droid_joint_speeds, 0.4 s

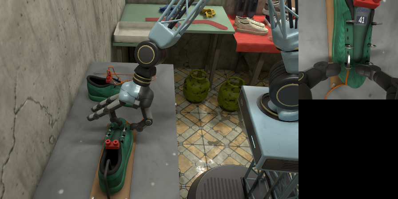R joints 14 17 23 129 30 18 -21, 618 134 75, 29 30 -91, 96 -4 29, 27, tips 0 -26 157, 30 122 160, 0 24 160, -30 125 157. Torso joints 523. Camera 481 700 701, 7 -75 -65, -99 -10 1

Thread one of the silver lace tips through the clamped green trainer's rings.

[-0.61, -0.05, -0.42, -0.04, -0.89, 0.00, 0.98, 0.82, 0.000, 0.000, 0.000, 0.000, 0.000, 0.000, 0.000, 0.000, 0.000, 0.000, 0.000, 0.000, 0.001]
